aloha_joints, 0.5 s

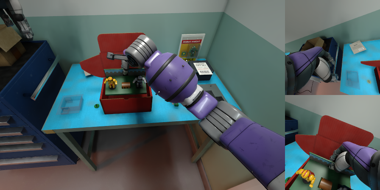R joints 71 13 -44 89 16 -75 54, 635 -3 193, 19 25 -95, 98 -9 17, 0, tips 13 40 124, 23 53 125, 6 54 125, -10 43 56. L joints 133 39 -101 68 80 -84 60, 629 285 372, -12 -8 -99, -84 -52 15, 34, tips 15 -22 124, 23 -71 126, 6 -71 125, -10 -40 66. Torso joints 468. Base. Head -8 47. Camera 147 -11 556, 68 -9 -73, -14 -99 0
[2.324, 0.686, -1.760, 1.186, 1.396, -1.473, 1.041, 0.35, 0.015, -0.022, 0.124, 0.023, -0.071, 0.126, 0.006, -0.071, 0.125, -0.010, -0.040, 0.066, 1.235, 0.221, -0.762, 1.545, 0.283, -1.308, 0.948, 0.00, 0.013, 0.040, 0.124, 0.023, 0.053, 0.125, 0.006, 0.054, 0.125, -0.010, 0.043, 0.056, 0.468, 0.000, 0.000, 0.000, -0.140, 0.819]

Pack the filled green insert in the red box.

[2.324, 0.686, -1.760, 1.186, 1.396, -1.473, 1.041, 0.35, 0.015, -0.022, 0.124, 0.023, -0.071, 0.126, 0.006, -0.071, 0.125, -0.010, -0.040, 0.065, 1.180, 0.192, -0.782, 1.394, 0.217, -1.136, 0.945, 0.00, 0.016, 0.067, 0.111, 0.021, 0.042, 0.120, 0.005, 0.042, 0.119, -0.010, 0.044, 0.056, 0.468, 0.000, 0.000, 0.000, -0.139, 0.819]
